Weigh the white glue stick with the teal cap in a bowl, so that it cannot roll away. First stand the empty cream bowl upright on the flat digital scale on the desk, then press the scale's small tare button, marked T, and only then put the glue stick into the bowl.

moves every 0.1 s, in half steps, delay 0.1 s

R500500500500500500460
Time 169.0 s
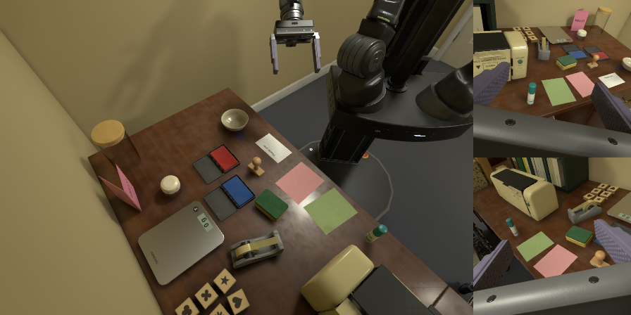C556 R540614404503540408400500497110e614551462 L644615323408537490490503599110e718543399

R494508506501504498460
R482520517501512496460e495502508
R468534527500520493500e492512523
R456548538499528490460e485510523
R448556543500532488460e474502514
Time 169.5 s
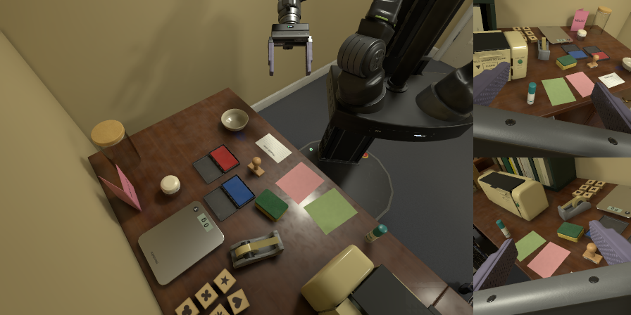C556 R534622410492539408401506511089e612552466 L644615323408537490490503599110e718543399

R444562545502534487460e467498510
R443564547502536487460e465498510
R443564547502536487461e464502515
R443562547502536487500e466506519
R443562547504534486500e469512522
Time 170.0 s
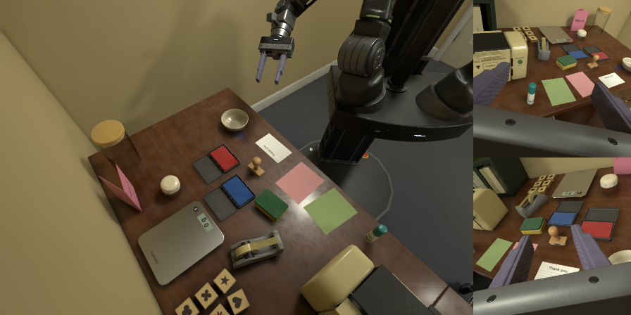C556 R520637421470541414410517540048e603553469 L644615323408537490490503599110e718543399

R444562549504534486500e472516525
R444560552502536487500e474518526
R444560552502538487500
R444558552502536487500
R444556552502534487500
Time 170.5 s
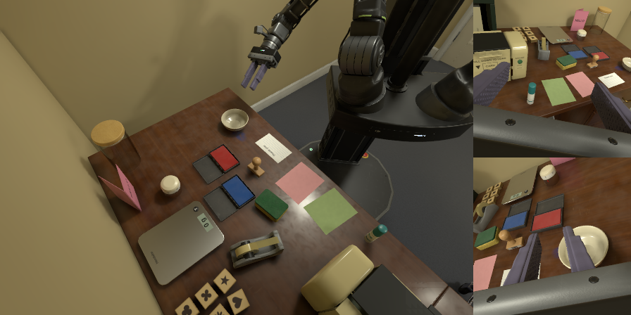C556 R504655435450548428431527567032e595558477 L644615323408537490490503599110e718543399

R447556551503534488500
R455552540502532489500
R466544523501526491500
R480528508502516494500
R493510503
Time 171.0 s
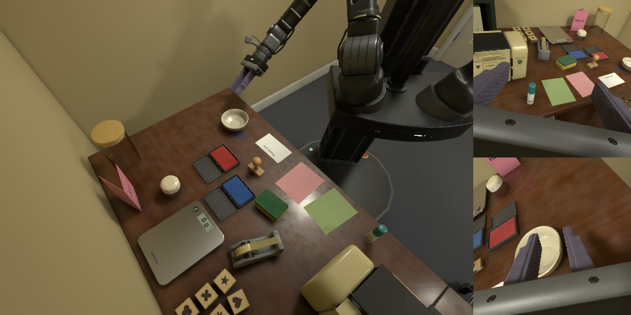C556 R492669445437554444455533583032e589568486 L644615323408537490490503599110e718543399

hold
hold
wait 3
R499498497
hold
hold
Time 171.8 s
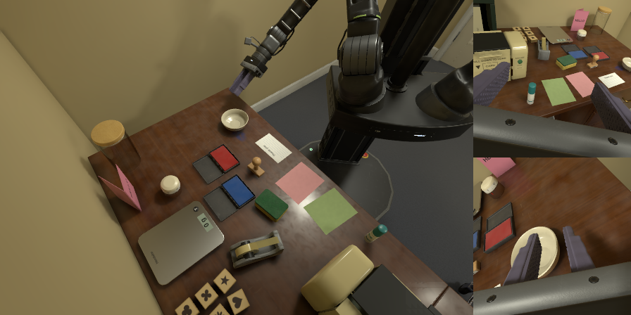C556 R492669445437554445455533583032e589568486 L644615323408537490490503599110e718543399

R499502497
R497512491
R490524482
R484538473
R480548468
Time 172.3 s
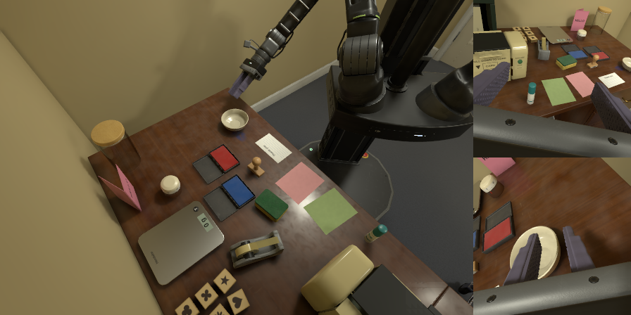C556 R490673443437554444455533583032e588574490 L644615323408537490490503599110e718543399

R480550468
R484544470
R486534477
R489524483500502500468
R494514491
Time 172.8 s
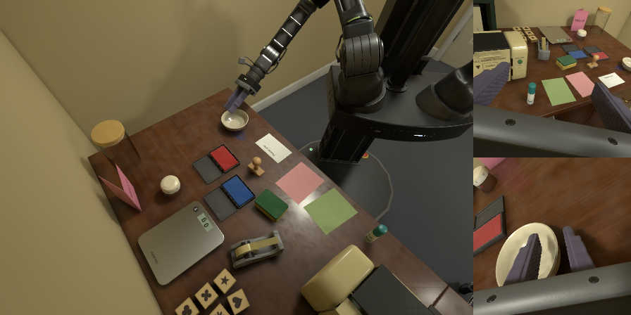C556 R486685435437554444455533583032e584590498 L644615323408537490490503599110e718543399

R499508494
R499502497
hold
hold
hold
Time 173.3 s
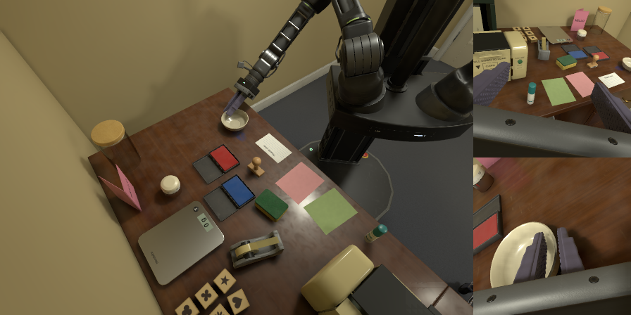C556 R485687434437554445455533583009e584592498 L644615323408537490490503599110e718543399

hold
hold
R498484492
R495470482
R486462460
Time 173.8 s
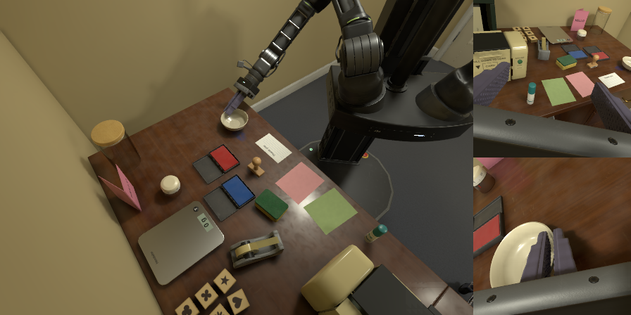C556 R484683432437554445455532583007e584590498 L644615323408537490490503599110e718543399

R478460435500502500500
R471462416
R469468408e475584517
R469474405498502499500e452576507
R466476406500504500500e427558491
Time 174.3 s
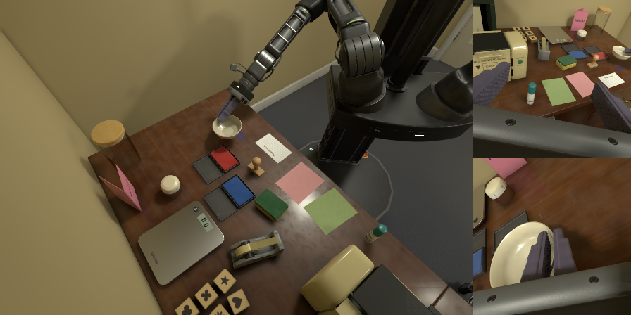C556 R477675410436555446457533584007e577606500 L644615323408537490490503599110e718543399

R467478404499504502500e412528478
R468482403e404508468
R468488403500502500500e396496454
R468490403500502500500e395480441
R468490403500502500500e402486434
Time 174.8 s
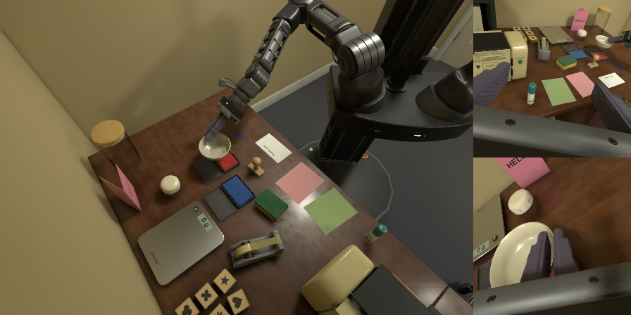C556 R467671383434555448459532585007e550608489 L644615323408537490490503599110e718543399

R468494403500502500500e410506429
R468496403500502500500
R470500404500502500500e423506416
R470502404500502500500e431496412
R470502404500502500500e441502411
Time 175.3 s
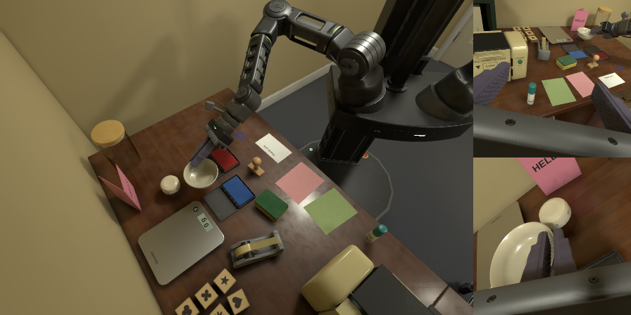C556 R458670356433555450461532586007e528609468 L644615322408537490490503599110e718543399

R469504405500502500500
R469506405500502500500
R469508405500502500500
R469512405500502500500
R471516409500502500500e480520403
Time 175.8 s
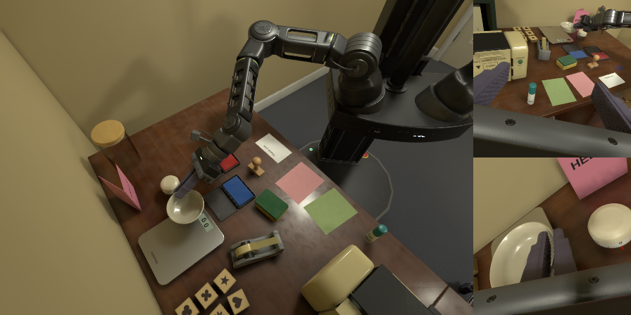C556 R450672332432555451463532587007e518614447 L643615322408537490490503599110e718544400

R473518418500502500500e486504405 Le499496497
R478520438e492504421
R486520460
R492510483
hold
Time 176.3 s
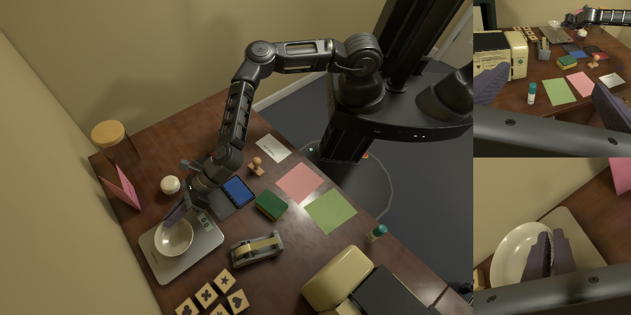C556 R443678313431555452465532588007e515618424 L643615322408537490490503599110e718544400

hold
hold
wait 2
R502496504
R502494504
R502494504
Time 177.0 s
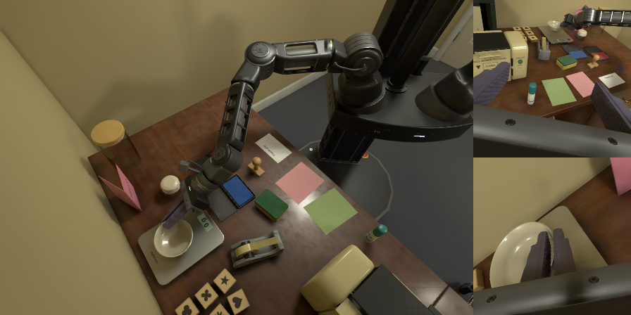C556 R443678314432555452464532588007e515618424 L643615322408537490490503599110e718544399

hold
hold
hold
R502506501497502501500e501502498
R502516501e500504493 Le499498497
R502518501e500498493
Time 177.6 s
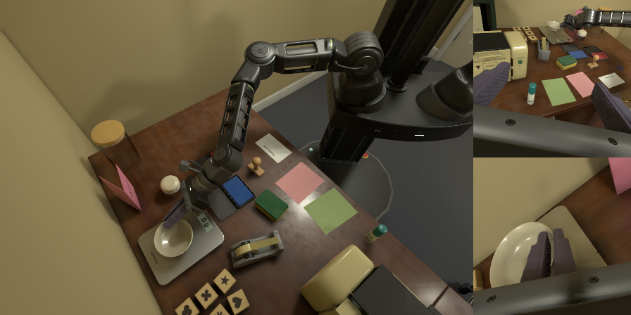C556 R443680314431554452465533588007e515618424 L643615322408537490490503599110e718543399

R501510503500502500525e500496493
R502502501e501496496
R503502502500500500500
hold
hold
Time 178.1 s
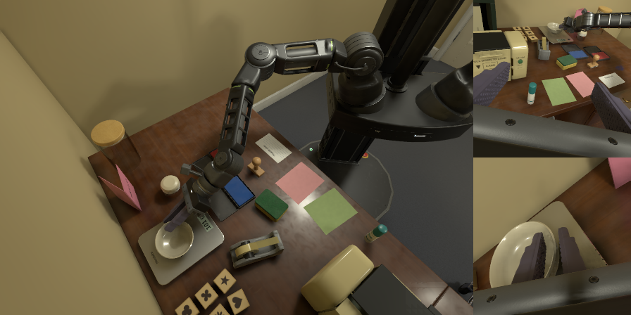C556 R443682314431554453465533588029e515618423 L644615322408537490490503599110e718543399

R502498501
hold
hold
hold
R510482511
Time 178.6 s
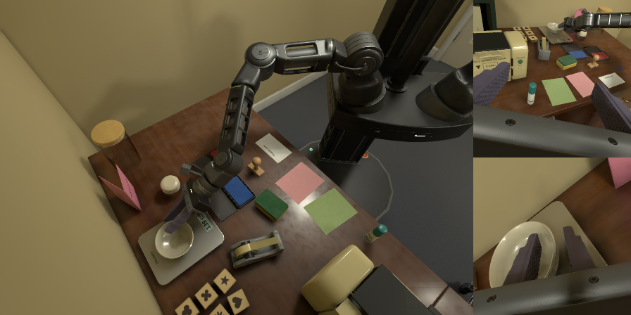C556 R443682314431554453465533588032e515618423 L643615322408537490490503599110e718543399

R519468522
R530462531507498504500
R540468538515498510468
R546492542523498513500
R549518542526496515500
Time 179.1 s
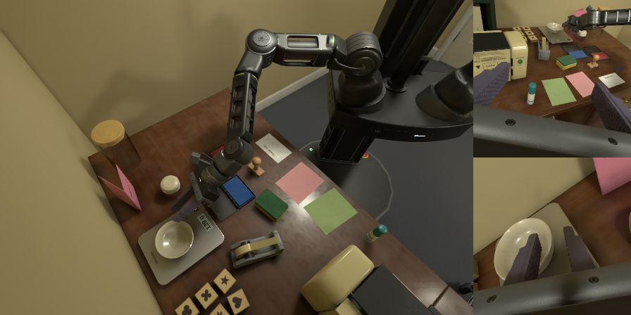C556 R452676322428555457463521590026e515610430 L644615322408537490490503599110e718543399

R550532537526496515500e501488498
R544534531525498514500
R528530519518498509500
R513528509509500504500
R504524505503500502500
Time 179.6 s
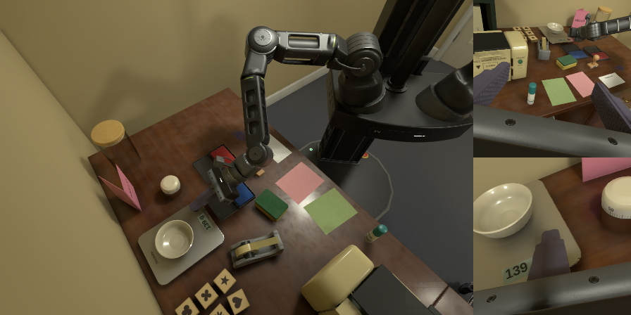C556 R461685329423554465459501591000e515610428 L644615322408537490490503599110e718544399

R503516502
R502510501500500500500
R502510501
hold
hold
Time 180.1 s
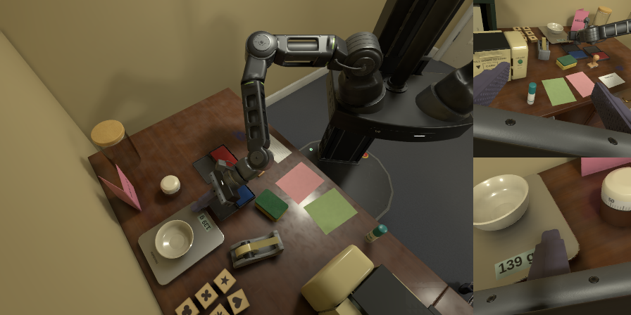C556 R461687329423553465459500591000e515613428 L644615322408537490490503599110e718544399

R506490502501498498500
R513472502501494498540
R537460498499482497540e506456528
R566460498499472497540e510446540
R583466497500468500540
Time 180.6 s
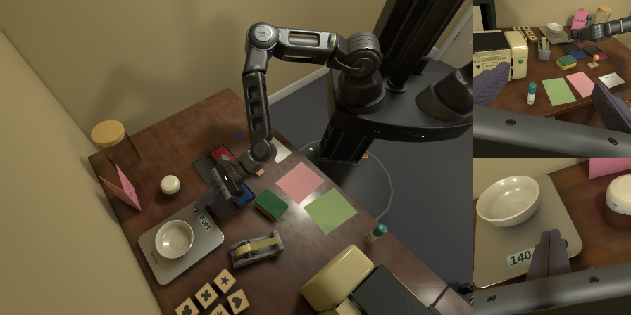C556 R469680329428554456448500585009e516604434 L643615322408537490490503599110e718544399

R591474493500466500540
R593476486500464500540
R593480486500462500540e514468530
R594484485498462499500e512472525
R596486484498464499500
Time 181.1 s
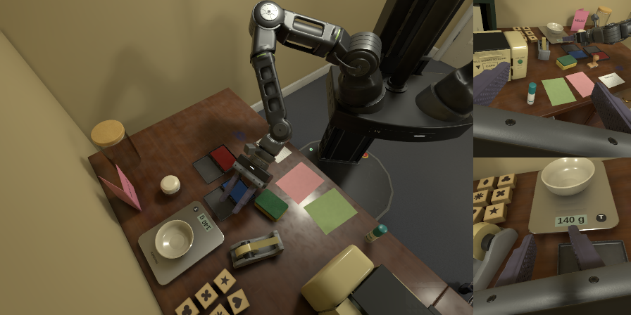C556 R494675326447554435422500563054e520596442 L644615322408537490490503599110e718543399

R596486481500464500500
R594488480500464500500
R594490480500464500500
R596492481498464499500e504488501
R596492481498464499500e503488495
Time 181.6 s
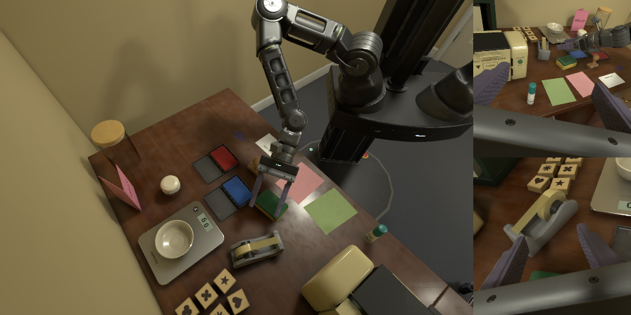C556 R520672320472554421406500534067e521592445 L644615322408537490490503599110e718543399

R596492481500464500500
R596490481500464500500
R596490484500464500500
R595490486500464500500
R598490490499464497500
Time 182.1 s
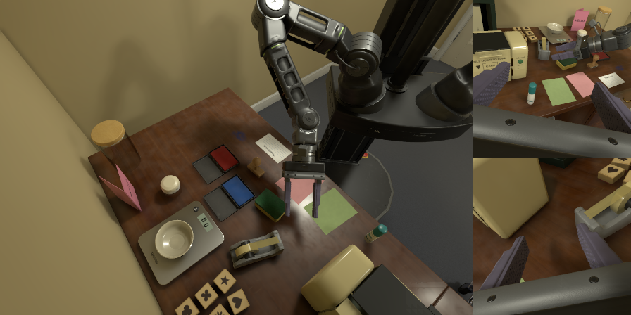C556 R547670316500555416400500500067e521590440 L644615322408537490490503599110e718544399

R597488494499464497500
R596486496500464500500
R595484500500464500500
R595482508500464500500
R592480513498466499500
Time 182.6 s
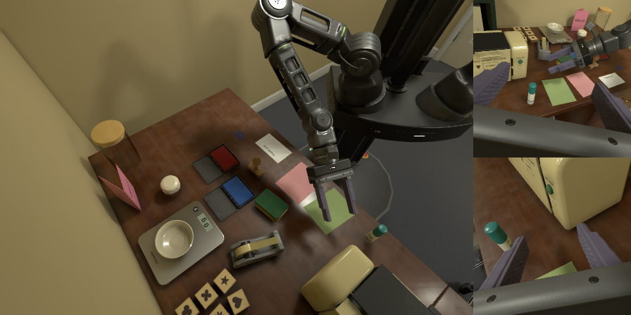C556 R573667315528555421406501467067e521585433 L644615322408537490490503599110e718544399

R587480514498468499500
R569488512500472500500
R551498507500480500500
R528500504501490498500
hold
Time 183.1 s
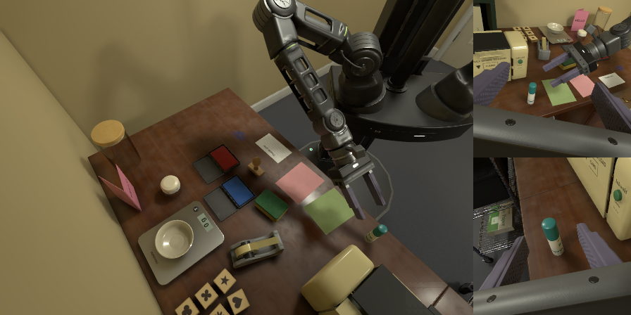C556 R590664317545554429415501447067e522583427 L644615322408537490490503599110e718544399

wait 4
R500500500
hold
hold
hold
R508512491
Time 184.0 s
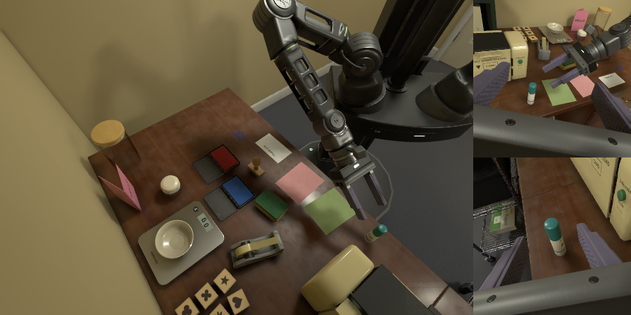C556 R590665317545554429415501447067e522583427 L644615322408537490490503599110e718544399

R514528478499498502500
R523542465
R527550458499500502478e488550427
R530552458
R528546461
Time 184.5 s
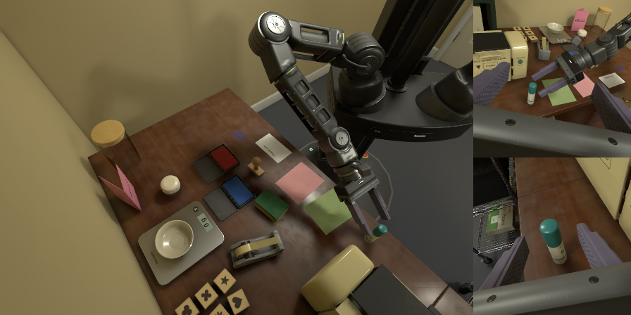C556 R595675309545554429416500446067e519593415 L644615322408537490490503599110e718543399

R522536469
R514524478501500503460
R508512488499500502466
R505504496500500500500
hold
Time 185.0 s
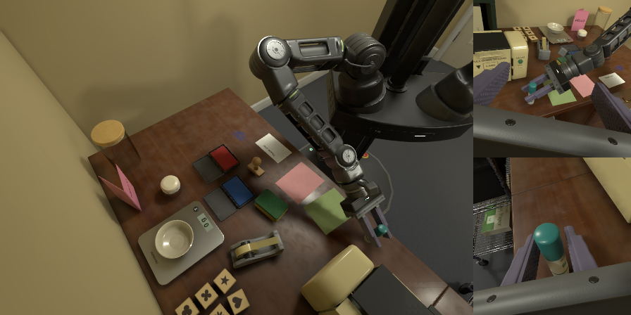C556 R600683302545554429416500446031e519603403 L644615322408537490490503599110e718543399

hold
R499500502
hold
R499496502500502500494
R492484502500504500500
R481470504500508500500
R455464506500516500500
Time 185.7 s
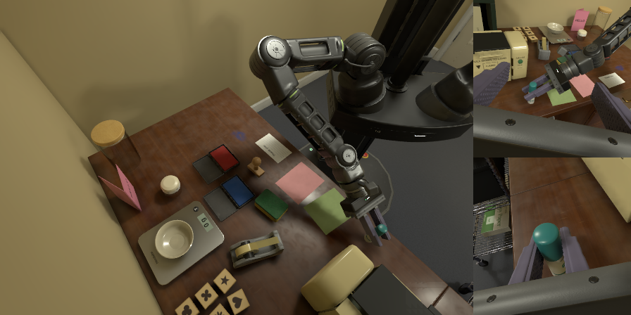C556 R598681302543555428414500448024e519599405 L644615322408537490490503599110e718543399

R426462507500524500500
R408462509497528501500
R401464509497532501500
R396464509500532500500e509460556
R396464509500532500500e515452550
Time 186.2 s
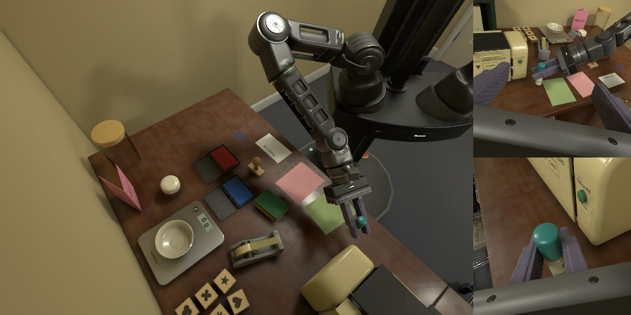C556 R576671304524554420404500471024e519590421 L644615322408537490490503599110e718543399

R397466507500532500500e514464545
R395468508500534500500e514468540
R393470506499534502500e515470531
R393474506499532502500e515474524
R391476505500532500500e514474519
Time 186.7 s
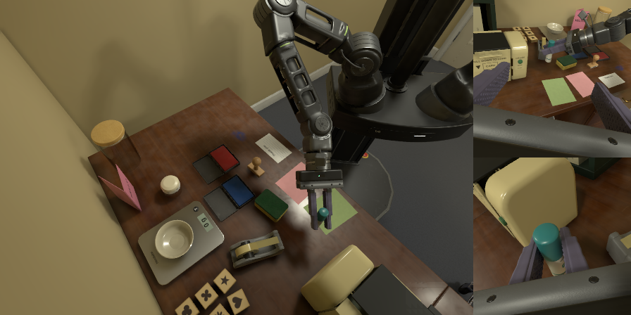C556 R546663306498555416400500502024e524580431 L644615322408537490490503599110e718544399

R391480505500532500500e512480510
R391484505499534502500e508486503
R391488505499534502500e505490496
R392492504500532500500e502496489
R391496503500532500500e498502484
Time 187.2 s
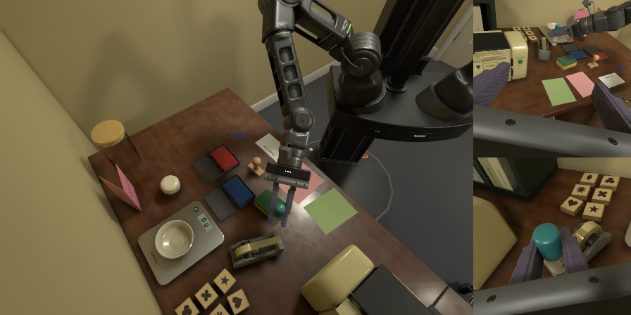C556 R516658307473554421405500532024e526576431 L644615322408537490490503599110e718544399

R392500501500532500500e494506477
R392504501500534500500e490512472
R393506499500534500500e488520468
R394506498499532502500e487524465
R398506495501530503500
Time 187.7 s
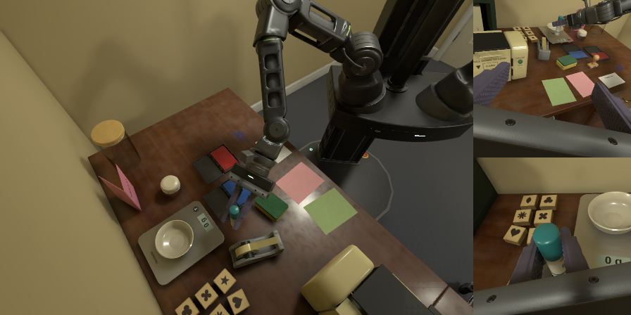C556 R488659306452555431418501557024e524579426 L644615322408537490490503599110e718543399

R406506494502530501500
R426504492500524500500
R449500493500516500500
R473498497499510502500
hold
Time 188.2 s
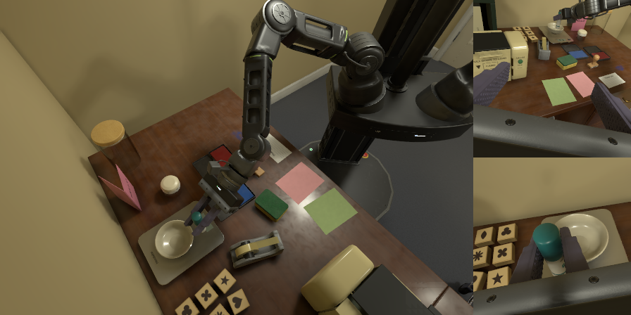C556 R464661304437555445435500576024e521587416 L643615322408537490490503599110e718543399

R501496503
hold
hold
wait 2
R503496502
hold
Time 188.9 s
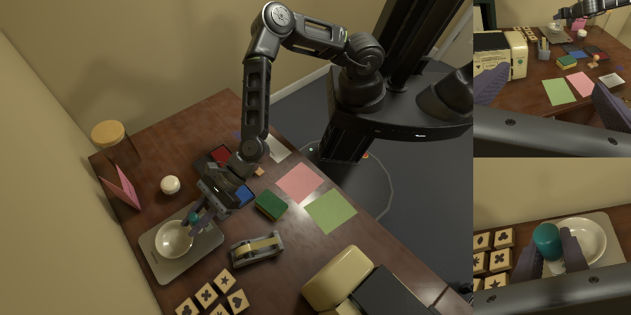C556 R464661304436554445435500576024e521587416 L644615322408537490490503599110e718543399

R502496501
hold
hold
R487498498
R469500492
R454504489
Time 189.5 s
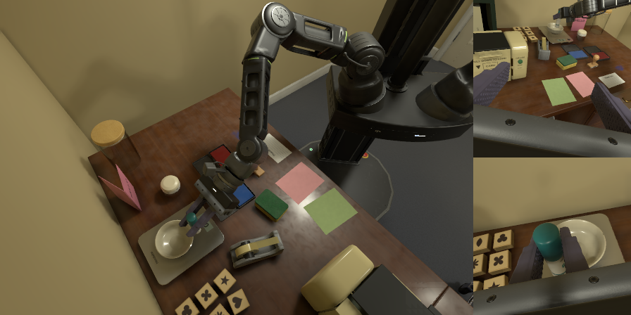C556 R461661303436554446435500576024e521587416 L644615322408537490490503599110e718543399

R445510485500498500500e490538486
R442526486e488552482
R447542489500500500500e487562480
R467548493e489564488
R487548498e492552495
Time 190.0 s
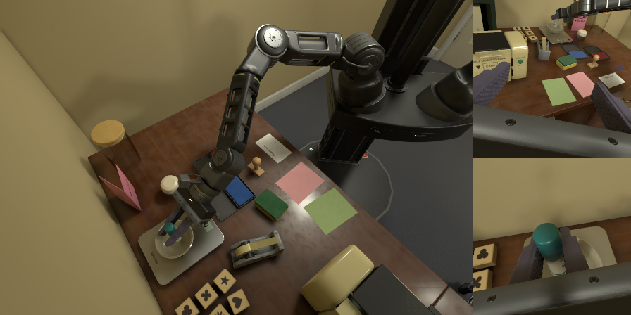C556 R446670299437555446435500576024e517602410 L643615322408537490490503599110e718544399

R496534502e496534499
R501520503500500500524
R503510502
R504504501
R502500501
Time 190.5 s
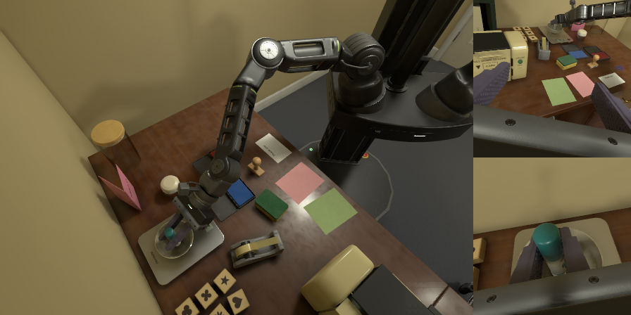C556 R446677299437555446435500576034e517607410 L644615322408537490490503599110e718543399

hold
hold
hold
hold
hold
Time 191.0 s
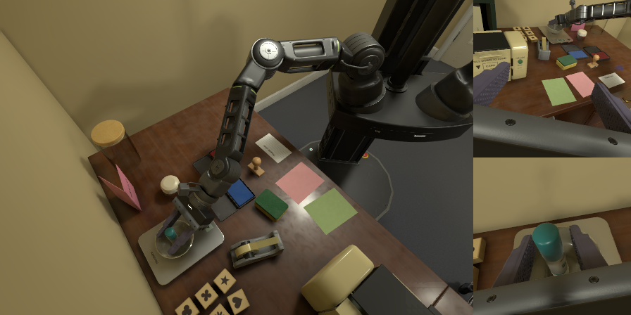C556 R446677299437555446435500576048e517608410 L644615322408537490490503599110e718543399

R516486513500500500522
R531472525
R544456538
R553444547
R556438549
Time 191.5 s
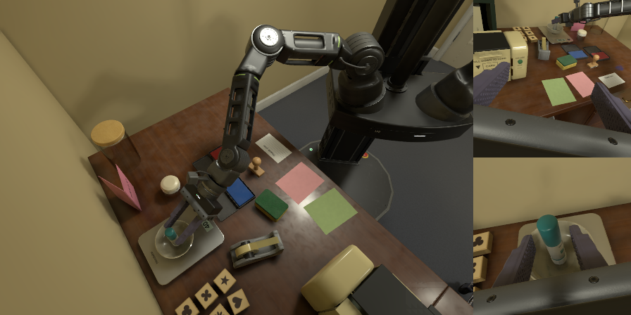C556 R453670306437555446435500576050e517602416 L643615322408537490490503599110e718543399

R554438545e520428546
R543450533
R530464524
R516480513
hold
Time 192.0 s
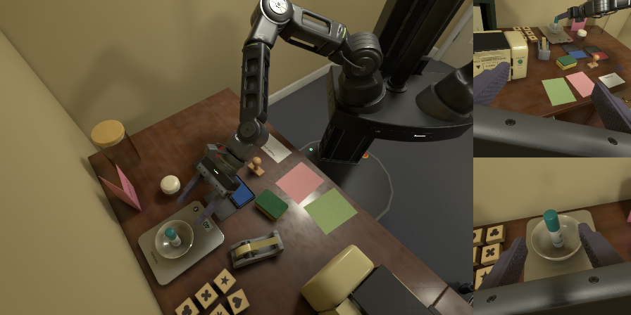C556 R464657315437555446435500576070e521585428 L644615322408537490490503599110e718543399

hold
hold
hold
hold
hold
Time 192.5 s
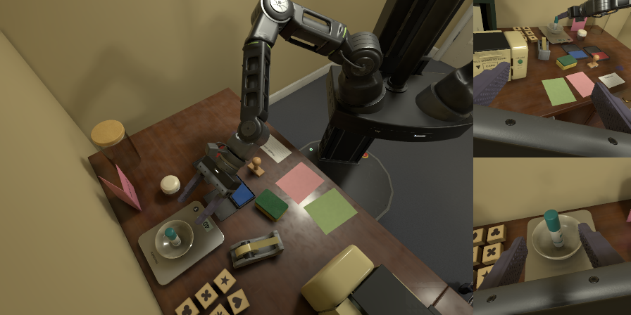C556 R464657315437555446435500576070e521585428 L644615322408537490490503599110e718543399

hold
hold
hold
hold
hold
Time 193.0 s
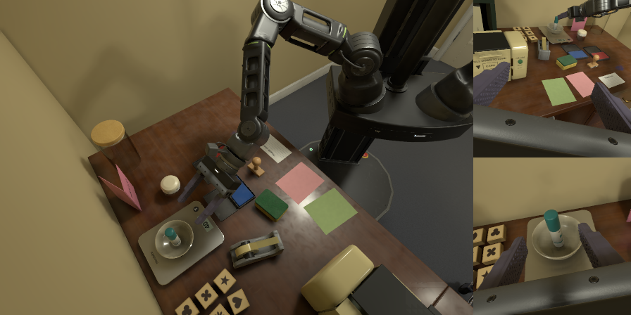C556 R464657315437555446435500576070e521585428 L644615322408537490490503599110e718543399

done
